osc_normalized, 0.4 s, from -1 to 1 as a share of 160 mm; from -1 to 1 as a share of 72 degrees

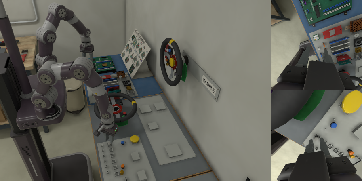R 359 -304 917, 0 0 -100, 75 -66 0, 24. L 334 392 1063, 1 0 -100, 87 -50 1, 46. Base. Camera 247 -1178 1951, 23 76 -61, 96 -28 2

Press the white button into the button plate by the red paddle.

[0.000, -0.002, -0.022, 0.000, 0.000, 0.000, 0.48, -0.002, 0.000, 0.001, 0.000, 0.000, 0.000, 0.02, 0.000, 0.000, 0.000]
